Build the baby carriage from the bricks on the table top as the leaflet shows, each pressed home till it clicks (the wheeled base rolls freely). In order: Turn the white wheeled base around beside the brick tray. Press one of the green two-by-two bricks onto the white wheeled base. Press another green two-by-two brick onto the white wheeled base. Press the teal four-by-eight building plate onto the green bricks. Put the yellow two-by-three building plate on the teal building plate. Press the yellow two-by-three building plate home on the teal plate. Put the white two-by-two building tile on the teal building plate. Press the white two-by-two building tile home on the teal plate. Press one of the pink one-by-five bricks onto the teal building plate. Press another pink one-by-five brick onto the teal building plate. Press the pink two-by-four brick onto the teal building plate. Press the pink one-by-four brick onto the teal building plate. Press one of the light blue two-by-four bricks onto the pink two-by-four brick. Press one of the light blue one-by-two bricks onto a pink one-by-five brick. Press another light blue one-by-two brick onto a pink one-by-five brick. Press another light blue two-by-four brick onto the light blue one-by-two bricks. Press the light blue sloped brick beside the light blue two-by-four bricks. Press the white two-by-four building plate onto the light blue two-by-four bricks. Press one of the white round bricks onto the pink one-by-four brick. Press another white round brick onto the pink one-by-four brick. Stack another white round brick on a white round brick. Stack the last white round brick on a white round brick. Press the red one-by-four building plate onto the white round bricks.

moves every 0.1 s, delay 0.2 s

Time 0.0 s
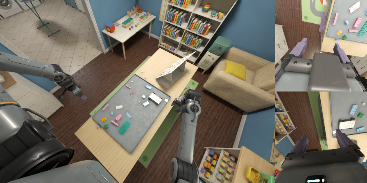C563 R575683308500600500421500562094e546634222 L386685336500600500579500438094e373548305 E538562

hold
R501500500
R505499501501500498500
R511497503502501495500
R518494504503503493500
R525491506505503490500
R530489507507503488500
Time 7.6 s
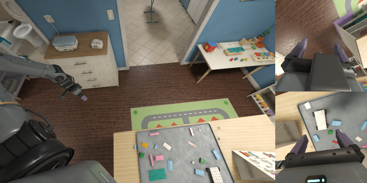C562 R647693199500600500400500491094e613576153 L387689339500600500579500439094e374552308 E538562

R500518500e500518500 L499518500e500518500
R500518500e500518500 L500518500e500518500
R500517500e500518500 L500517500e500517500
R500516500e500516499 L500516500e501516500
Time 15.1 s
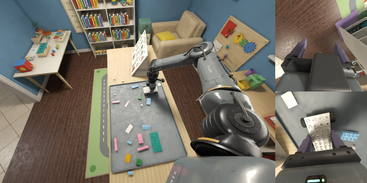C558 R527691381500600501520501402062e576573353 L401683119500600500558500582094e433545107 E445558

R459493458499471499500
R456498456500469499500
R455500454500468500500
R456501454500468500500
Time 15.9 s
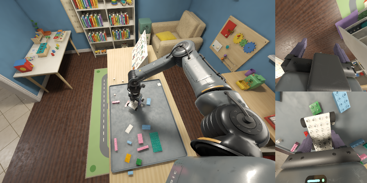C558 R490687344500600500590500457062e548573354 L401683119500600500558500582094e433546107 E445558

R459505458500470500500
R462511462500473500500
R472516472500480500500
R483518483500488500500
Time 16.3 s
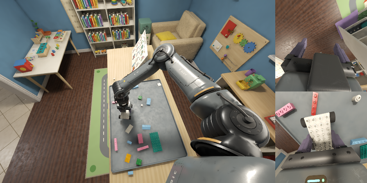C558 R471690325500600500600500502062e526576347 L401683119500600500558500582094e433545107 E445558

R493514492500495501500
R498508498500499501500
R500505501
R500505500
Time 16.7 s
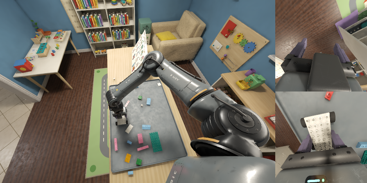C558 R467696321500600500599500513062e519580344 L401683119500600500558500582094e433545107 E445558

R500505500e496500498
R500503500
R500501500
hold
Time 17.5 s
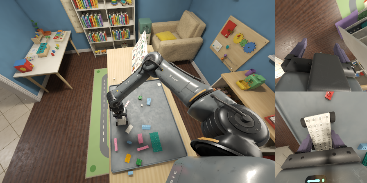C558 R467698321500600500599500513062e519580343 L401683119500600500558500582094e433545107 E445558

hold
hold
hold
hold
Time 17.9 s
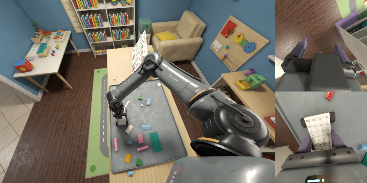C558 R467698321500600500599500513062e518580343 L401683119500600500558500582094e433546107 E445558

hold
hold
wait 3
R500495500
R501490501
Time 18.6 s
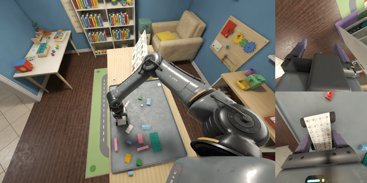C558 R467698320500600500599500513071e518580343 L401683119500600500558500582094e433545107 E445558

R503485504500502500500
R508484510500503499476
R519489523500506499500
R530496536500510500500
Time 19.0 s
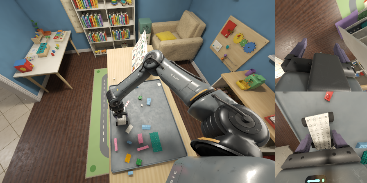C558 R468693322500600500599500512071e522577345 L401683119500600500558500582094e433545107 E445558

R539499545500513500500
R542500551500515500500
R543500553500515500500
R544501552500515500500
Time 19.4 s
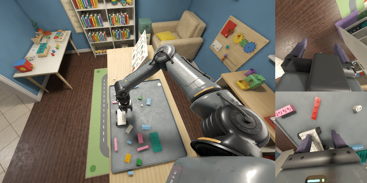C558 R482691338500600500600500495053e540575352 L401683119500600500558500582094e433545107 E445558

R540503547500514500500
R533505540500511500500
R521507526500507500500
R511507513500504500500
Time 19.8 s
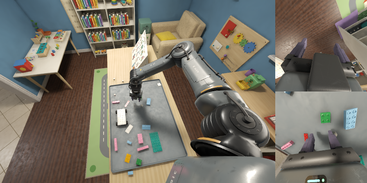C558 R500692360500600500596500474047e557575354 L401683119500600500558500582094e433545107 E445558

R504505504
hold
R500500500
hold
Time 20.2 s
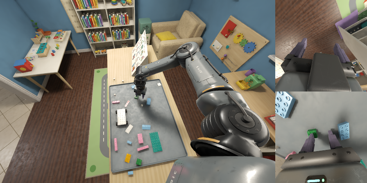C558 R505694366500600500595500469047e559576354 L401683119500600500558500582094e433545107 E445558

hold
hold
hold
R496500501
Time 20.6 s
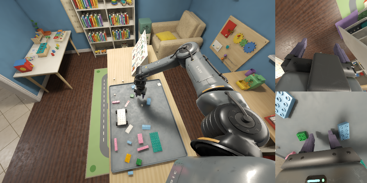C558 R505694366500600500595500469047e559576354 L401683119500600500558500582094e433545107 E445558

R491500502
R481500505
R472500508500501500500
R466500509
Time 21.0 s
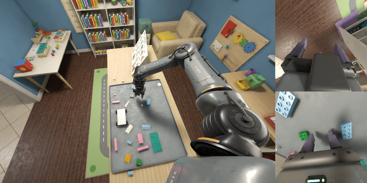C558 R500694367500600500595500469047e555576354 L401683119500600500558500582094e433545107 E445558

R468500508
R478499506
R489499503
R496500501
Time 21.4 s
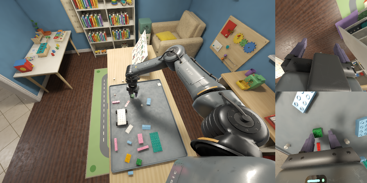C558 R487694370500600500595500468047e543579352 L401683119500600500558500582094e433545107 E445558

hold
hold
hold
hold
hold
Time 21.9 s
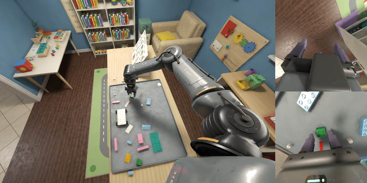C558 R486694371500600500595500468047e542579352 L401683119500600500558500582094e433545107 E445558

hold
R500506501
R500512501
R500516500
R500516500501499500460
R501511500501499500460
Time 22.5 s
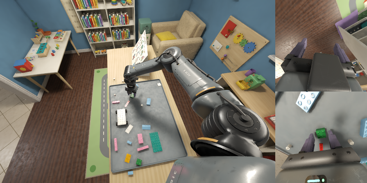C558 R486698371500600500595500468047e540582351 L401683119500600500558500582094e433545107 E445558

R500504500500500500460
R500501501500500500460
hold
hold
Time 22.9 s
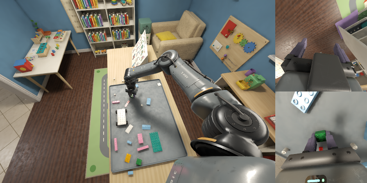C558 R486702371500600500595500468030e539583351 L401683119500600500558500582094e433545107 E445558

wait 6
R501501500
hold
hold
R499498497
R497494492500498500500
R490484481500494500500
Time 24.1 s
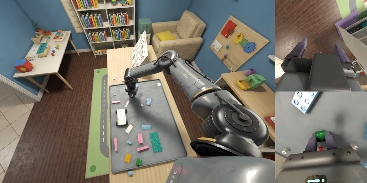C558 R487702371500600500595500468030e539583351 L401683119500600500558500582094e433546107 E445558

R484476469500490500500e498482502
R478475458500487500500e491483501
R475479450499485500500e484487498
R474487446499484500500
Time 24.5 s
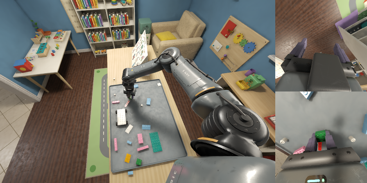C558 R481694361500600501598500479030e538577351 L401683119500600500558500582094e433546107 E445558

R474495448500484500500
R478501454500486499500
R482502464500489500500
R489504478499493500500
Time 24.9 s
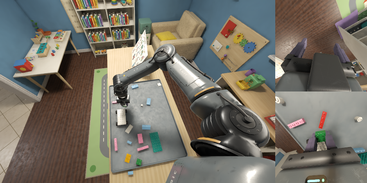C558 R470689338500600501600500503030e527576348 L401683119500600500558500582094e433545107 E445558

R495506489499496500500
hold
hold
hold
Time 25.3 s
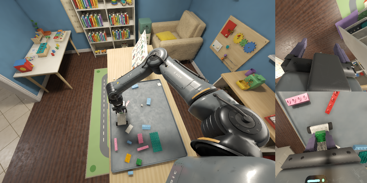C558 R466691329500600500599500513030e523578346 L401683119500600500558500582094e433545107 E445558

R500500500
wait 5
R499501500
R499502499
R500503499
hold
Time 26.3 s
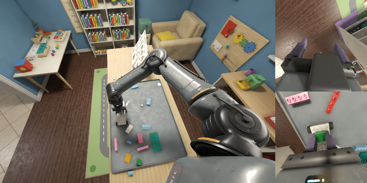C558 R466691329500600500599500513030e523578346 L401683119500600500558500582094e433545107 E445558

R500502500
R500503500
R501505500
R502505500
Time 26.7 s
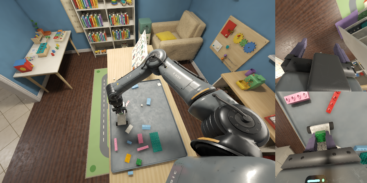C558 R466692329500600500599500513030e523579346 L401683119500600500558500582094e433545107 E445558

R502505500
hold
R502504499
hold
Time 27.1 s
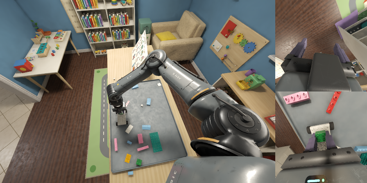C558 R466693329500600500599500513030e523579345 L401683119500600500558500582094e433545107 E445558

hold
R502506499
R503508499500500499500
R503507499
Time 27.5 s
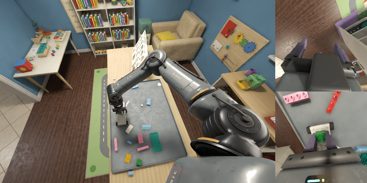C558 R466693329500600500599500513030e523580345 L401683119500600500558500582094e433545107 E445558

hold
hold
hold
R502504499500500500510
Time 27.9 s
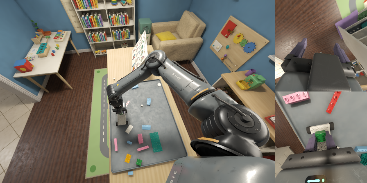C557 R466694329500600500599500513030e522580345 L401683119500600500558500582094e433546107 E445558

R501502500500500500506
hold
hold
hold
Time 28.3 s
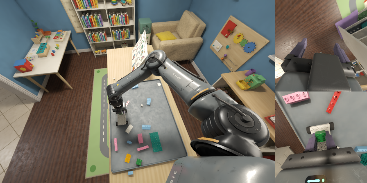C558 R466693329500600500599500513030e523580345 L401683119500600500558500582094e433545107 E445558

hold
hold
R500501500
hold
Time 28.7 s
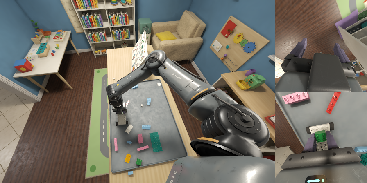C558 R466694329500600500599500513036e522580345 L401683119500600500558500582094e433545107 E445558

hold
hold
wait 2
R500495500
R501490500500500500511e501491502
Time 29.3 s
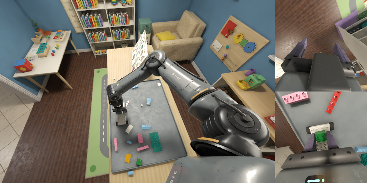C558 R466694329500600500599500513036e522580345 L401683119500600500558500582094e433545107 E445558

R502484496500498500500
R505482488500495500500
R511487473500490500500
R518496457500484500500
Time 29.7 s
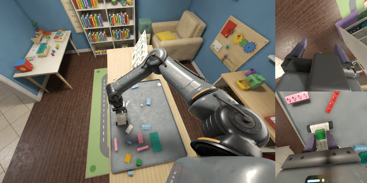C558 R466689327500600500599500515036e524575347 L401683119500600500558500582094e433545107 E445558

R523500445500479500500
R526501438500476499500e485501493
R527500436500475499500e477502488
R526500436500476500500e474508484
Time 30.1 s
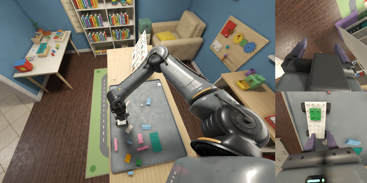C558 R475686307500600500591500541047e521575345 L401683119500600500558500582094e433545107 E445558

R527501436500476500500e469511479
R528501436500475500500
R527502437499475500500
R526505438499476499500
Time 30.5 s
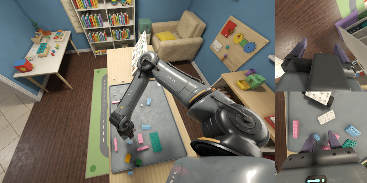C558 R487687279500600501569500572047e507580336 L401683119500600500558500582094e433546107 E445558

R524512443500479499500
R520517451500482500500e471524454
R513514468500488500500
R507509485500494500500
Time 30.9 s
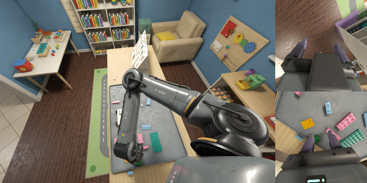C558 R498690252500600500540500591047e492590316 L401683119500600500558500582094e433546107 E445558

R503504496
R501501499500499500500
hold
hold
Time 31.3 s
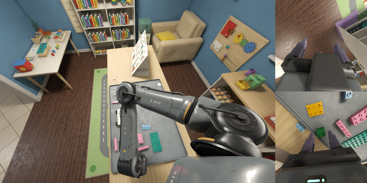C558 R501694246500600500532500595047e490593312 L401683119500600500558500582094e433545107 E445558

hold
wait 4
R499500501
hold
hold
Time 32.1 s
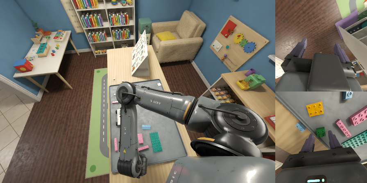C558 R501694246500600500532500595047e490593312 L401683119500600500558500582094e433545107 E445558

hold
R500505500
R500510500
R500513500
R500512500500500500460
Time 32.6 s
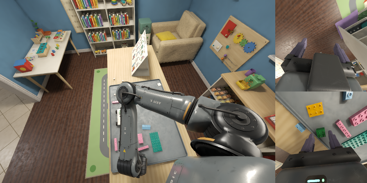C558 R500695246500600500532500595047e491594312 L401683119500600500558500582094e433545107 E445558

R500508500500500500460
R500504500500500500460
hold
R500501500500500500464
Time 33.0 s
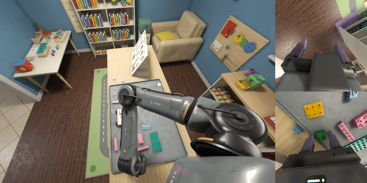C558 R500700246500600500532500595043e491597312 L401683119500600500558500582094e433545107 E445558

hold
hold
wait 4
R500496500
R500491501500501500500
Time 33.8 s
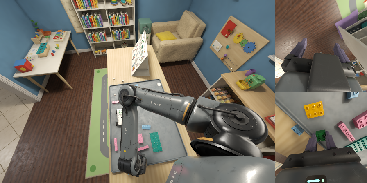C558 R500700246500600500532500595030e491597312 L401683119500600500558500582094e433545107 E445558

R497481506500503500500
R493473515500507500500
R485475531500514500500
R478482545500521500500
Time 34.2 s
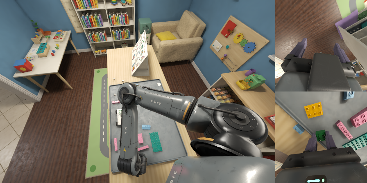C558 R499693248500600500535500594030e492591316 L401683119500600500558500582094e433545107 E445558

R473490555500526500500
R471497559500528500500e536480541
R470500560500529500500e535485533
R470500561500529500500e532488526
